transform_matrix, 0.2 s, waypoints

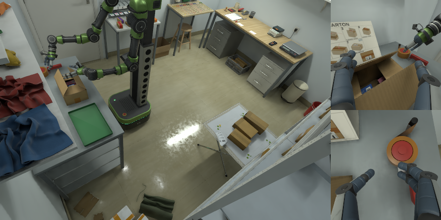R 715 -238 123, 50 0 -87, 0 -100 0, 51, tips 0 -34 146, 12 35 147, -12 33 147. L 605 22 225, 81 -55 -22, -58 -81 -8, 126, tips 0 76 145, 12 -74 147, -12 -74 147. Base. Camera 788 1367 1333, -47 -43 -77, -80 58 16
right matrix: 0.869 -0.001 0.495 0.715 -0.002 -1.000 0.001 -0.238 0.495 -0.002 -0.869 0.123; gripper: 0.051; thumb: 0.000 -0.034 0.146; index: 0.012 0.035 0.147; middle: -0.012 0.033 0.147
left matrix: 0.138 -0.576 0.805 0.605 -0.189 -0.814 -0.550 0.022 0.972 -0.076 -0.221 0.225; gripper: 0.126; thumb: 0.000 0.076 0.145; index: 0.012 -0.074 0.147; middle: -0.012 -0.074 0.147
base: 0.000 0.000 0.000

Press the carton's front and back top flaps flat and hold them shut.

right matrix: 0.798 -0.001 0.603 0.685 -0.001 -1.000 0.000 -0.280 0.603 -0.001 -0.798 0.107; gripper: 0.025; thumb: 0.000 -0.024 0.143; index: 0.012 0.026 0.145; middle: -0.012 0.026 0.145
left matrix: 0.103 -0.709 0.698 0.616 -0.211 -0.701 -0.681 0.017 0.972 -0.077 -0.222 0.211
